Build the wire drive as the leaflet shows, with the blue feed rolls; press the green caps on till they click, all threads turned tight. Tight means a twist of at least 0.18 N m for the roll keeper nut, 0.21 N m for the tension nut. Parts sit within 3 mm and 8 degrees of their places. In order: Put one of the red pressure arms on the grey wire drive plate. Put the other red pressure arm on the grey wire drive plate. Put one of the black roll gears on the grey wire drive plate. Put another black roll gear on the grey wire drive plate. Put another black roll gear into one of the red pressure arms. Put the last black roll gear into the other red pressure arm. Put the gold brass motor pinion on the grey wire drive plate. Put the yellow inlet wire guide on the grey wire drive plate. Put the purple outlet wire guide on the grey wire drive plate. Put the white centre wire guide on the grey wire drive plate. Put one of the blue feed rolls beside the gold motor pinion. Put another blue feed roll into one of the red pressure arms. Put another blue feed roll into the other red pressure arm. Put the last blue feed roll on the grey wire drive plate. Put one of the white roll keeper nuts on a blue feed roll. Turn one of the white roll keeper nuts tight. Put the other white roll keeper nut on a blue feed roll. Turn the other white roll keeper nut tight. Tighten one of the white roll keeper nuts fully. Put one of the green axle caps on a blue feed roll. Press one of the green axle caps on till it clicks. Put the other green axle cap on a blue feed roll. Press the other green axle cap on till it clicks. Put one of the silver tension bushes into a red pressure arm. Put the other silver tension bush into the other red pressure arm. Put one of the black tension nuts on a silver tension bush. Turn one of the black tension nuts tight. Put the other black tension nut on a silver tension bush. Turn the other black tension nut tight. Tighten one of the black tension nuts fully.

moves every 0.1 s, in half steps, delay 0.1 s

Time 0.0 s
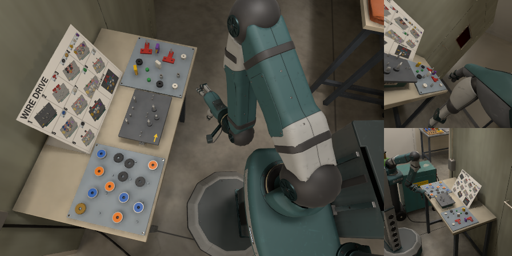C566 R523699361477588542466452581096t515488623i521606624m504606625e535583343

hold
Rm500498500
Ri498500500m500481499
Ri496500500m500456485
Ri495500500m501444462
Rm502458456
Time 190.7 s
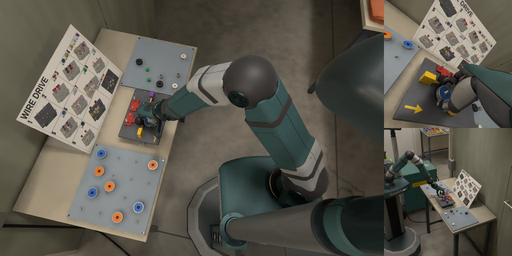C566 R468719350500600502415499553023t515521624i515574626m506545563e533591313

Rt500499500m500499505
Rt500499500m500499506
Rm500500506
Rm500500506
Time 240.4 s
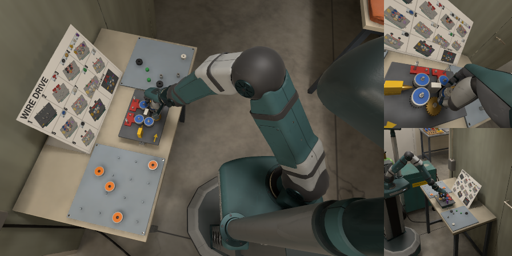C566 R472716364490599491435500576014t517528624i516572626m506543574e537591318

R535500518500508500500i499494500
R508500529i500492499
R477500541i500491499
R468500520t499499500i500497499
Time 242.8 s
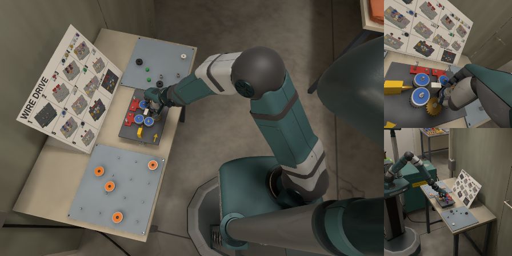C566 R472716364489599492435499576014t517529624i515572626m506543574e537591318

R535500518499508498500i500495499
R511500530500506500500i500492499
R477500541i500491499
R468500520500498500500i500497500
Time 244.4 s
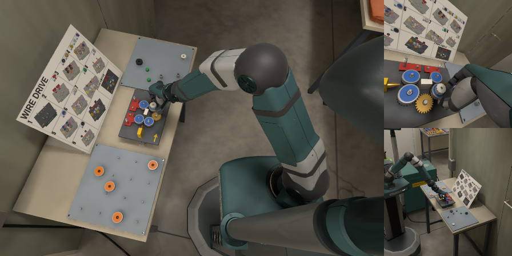C566 R475716370489599492439500579014t515526624i515568625m506543574e538591320

R477500487500494500500i500501500
R474498480500494500500t504505500
R469500484500494500500
R493500472t507508499
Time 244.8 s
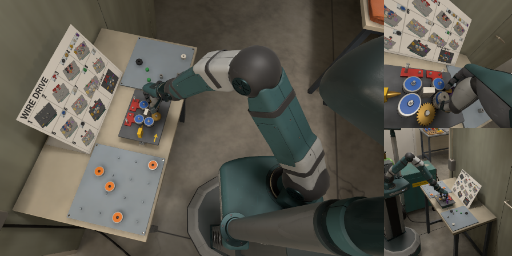C566 R470716369490599491437500577020t510520625i515567625m506543574e536593320

R525500460501498502500t505510499
R533498481500500500500t501504499
R524500511500504500500t499500500
R527502522500508500500t498498500
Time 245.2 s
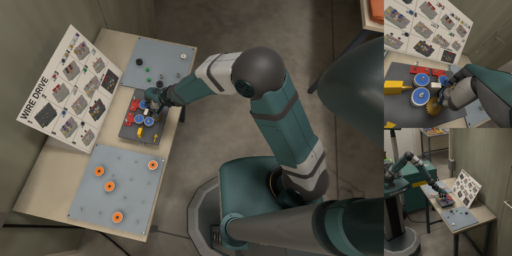C566 R472716364489599491435500576014t517528624i515571626m506543574e537591318

R536500517500508500500i500494499
R518500516i500492499
R492500519499502498500i501491499
R487502516i500493499
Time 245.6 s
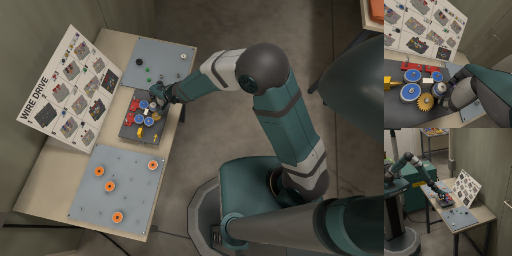C566 R476716368489599492438499579015t515526624i515570626m506543574e539591320

R493500508i500498500
Ri500501500
Ri500503500
R500500503
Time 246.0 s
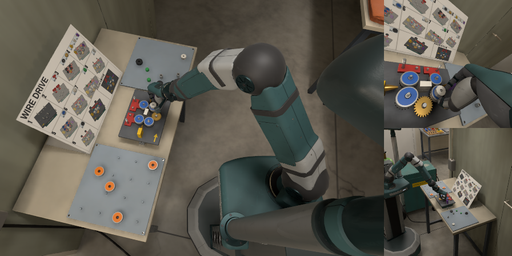C566 R474716370489599491439500579013t515526624i515565625m506543574e538592320

R493500513
R486500521
R484500502500498500500
R481498482500496500500
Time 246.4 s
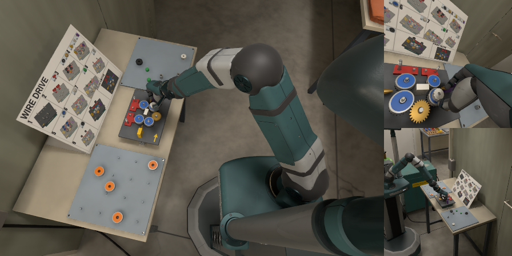C566 R472716372490599491439500579018t514522624i515567625m506543574e537593321

R473500478500494500500t503505500
R469500484501494502500t506506500
R495500471501496502500t508508500
R525500460t506510499
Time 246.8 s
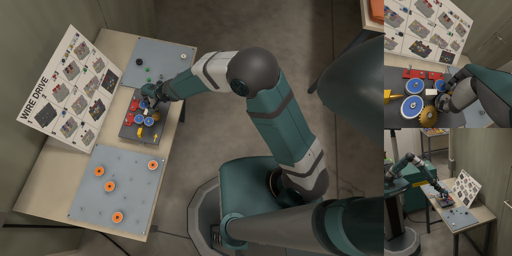C566 R468716368490599491435500576019t514522625i515568625m506543574e535594320

R531498481t502504499
R523498513500504500500t499499500
R527502522499508498500t498498500i499496500
R535500518499508498500
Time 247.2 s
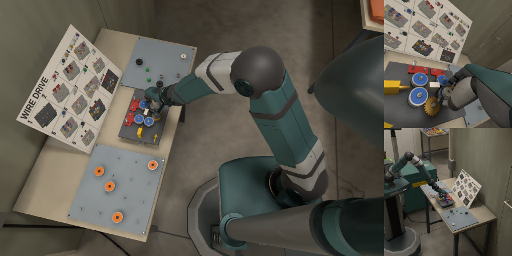C566 R473716366489599492436500577015t517528624i516573626m506543574e537591318

R512500531500506500500i499492499
R477500541t499499500i500490498
R468500520500498500500i500497499
R477500487500494500500i500501500
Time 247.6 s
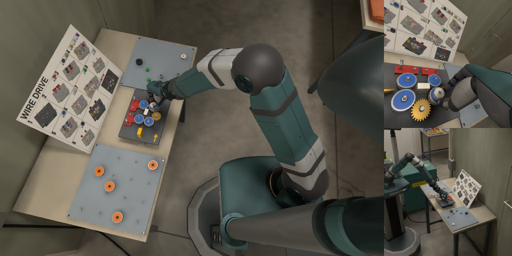C566 R472716372489599491439500579017t513523624i515566625m506543574e537593321

R474498480500494500500t504505500
R469500484500494500500t507506500
R493500472501496502500
R527500460501498502500t505509499
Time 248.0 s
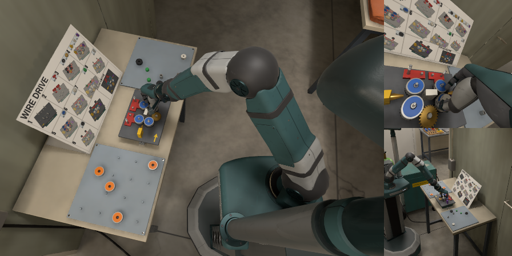C566 R468716368490599491435500576018t515522625i515567625m506543574e535594320

R533498481500502500500t501503499
R523498513500506500500t499500500
R527502522499506498500t498498500
R536500520499508498500i499495499
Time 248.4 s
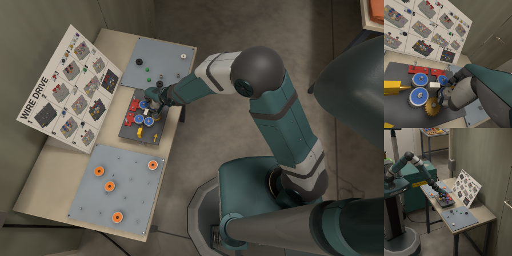C566 R472716365489599492436500577015t516527624i516572626m506543574e537591318

R513500533500506500500i499492499
R477500541i500490498
R468500520500498500500i500497499
R477500487500496500500i500501500
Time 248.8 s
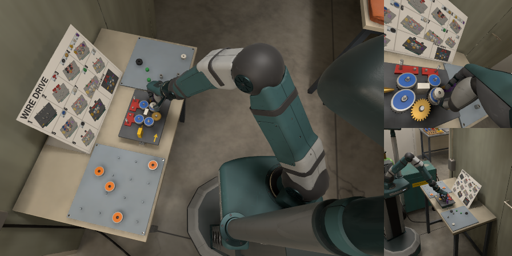C566 R472716372490599491439500579017t514523624i515566625m506543574e538593321

R474498480501494502500
R469500484500494500500t507505500
R493500472500496500500t507508500
R527500460t505510499
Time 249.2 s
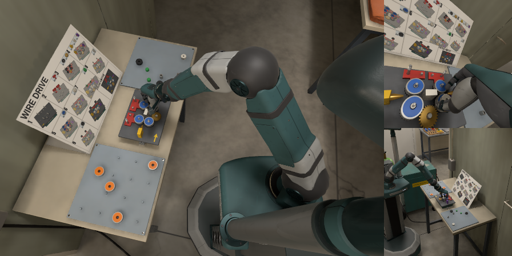C566 R468716368490599491435500576019t515522625i515568625m506543574e535594320

R533498481t501503500
R523500513500504500500t499499500
R527502522499508498500t498498500
R536500517499508498500i499495499
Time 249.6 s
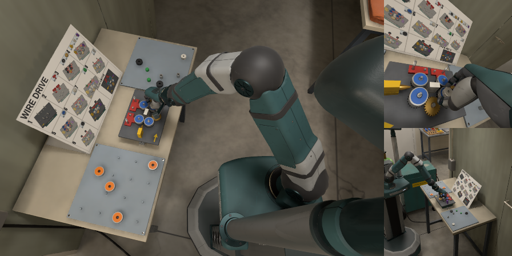C566 R473716365489599492436500577016t517527624i516573626m506543574e537591318

R519498518i500491499
R492500519500502500500i500490499
R487502516i500493499
Ri500497500
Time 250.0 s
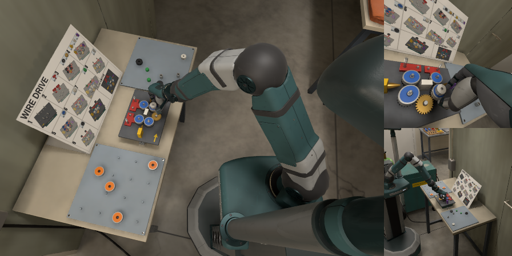C566 R475716369489599492438500579014t516526624i515567625m506543574e538591320

R501498502i500502500
hold
R500500500t500496500i500507500
R508490501
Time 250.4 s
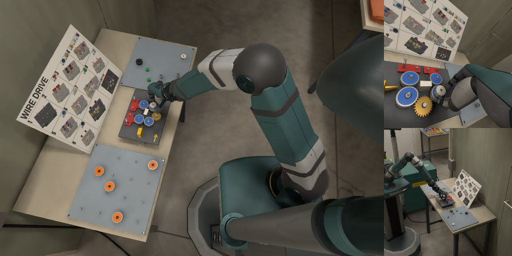C566 R474716370489599492439500579014t516526624i515567625m506543574e538592320

R521482501500504500500
R543496499500508500500
R564516500500510500500t500499500
R580528501500512500500
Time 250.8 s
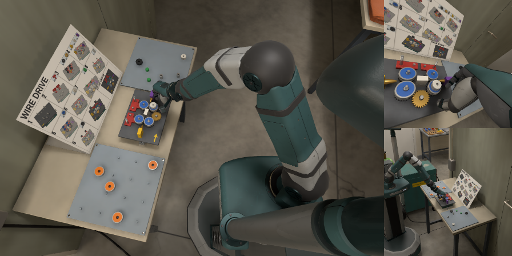C566 R479714370489599492441500581020t515522624i515572625m506543574e541589320

R587532500498516501500
R585534501498516501500
R578532502500514500500
R565528502500512500500
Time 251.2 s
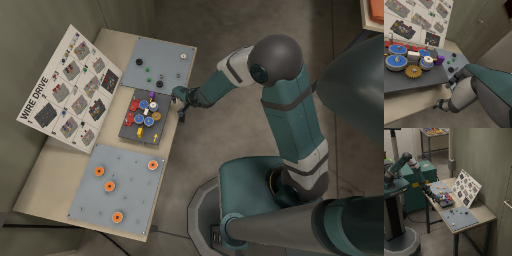C566 R499722370487599493451500587021t515522624i515572625m506543574e545589323

R552522502500510500500
R532512502500506500500
hold
hold
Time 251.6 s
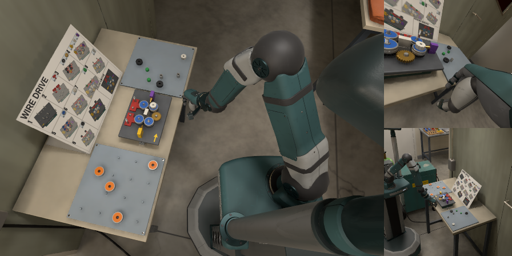C566 R508726370486599494457500590021t515522624i515572625m506543574e547590327

hold
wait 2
R500500500 B506500500
B516500500
B528500500
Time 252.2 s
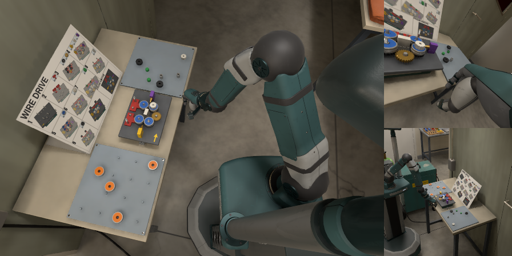C566 R508725370486599494457500590021t515522624i515572625m506543574e548590328

B538500500
B547500500
B554500500
B560500500
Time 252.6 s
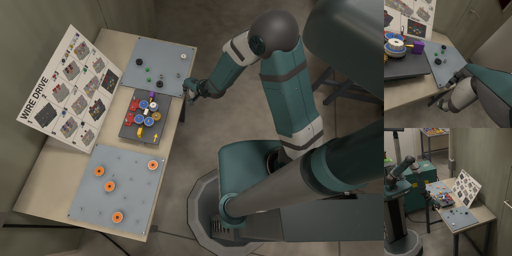C566 R508725386486599494457500590021t515522624i515572625m506543574e547590344

B564500500
B566500501
B564500501
B561500500
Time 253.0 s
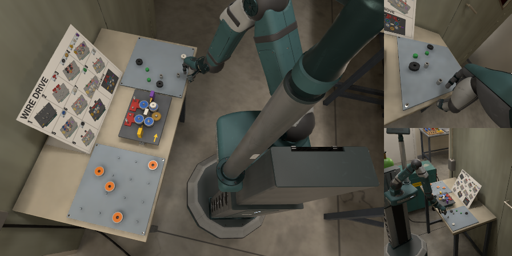C566 R507726414486599494456500590021t515522624i515572625m506543574e547590372

B557500500
B549500500
B541500500
B531500500
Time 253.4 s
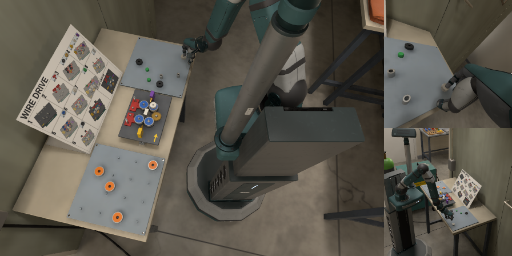C566 R507726440486599493456500590021t515522624i515572625m506543574e546590396

B520500501
hold
hold
hold
